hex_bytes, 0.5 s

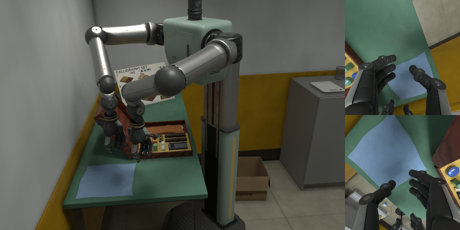R -297 708 1168, 0 100 0, 49 0 87, 30, tips 0 -24 145, 23 23 147, 0 23 147, -23 22 147. L -167 710 1095, 1 100 0, -48 1 -88, 29, tips 0 24 145, 23 -23 146, 0 -23 147, -23 -23 146. Base. Camera 858, -2 42 91, 100 4 0

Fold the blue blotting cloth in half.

9B459C95E7FC7F952DC3A8008008008008008008008008008008008005E48BC9728037FE53DC4C800800800800800800800800800800800800800800800
